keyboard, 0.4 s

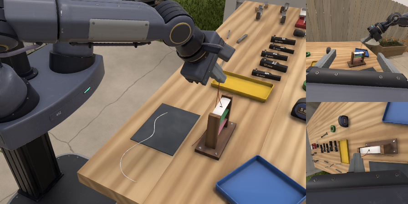R 158 375 604, 56 75 34, -43 62 -66, 0. L 26 311 880, 59 7 -81, -80 -6 -59, 110. Camera 1392, -1 60 80, 100 2 0

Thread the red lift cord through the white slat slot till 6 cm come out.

-
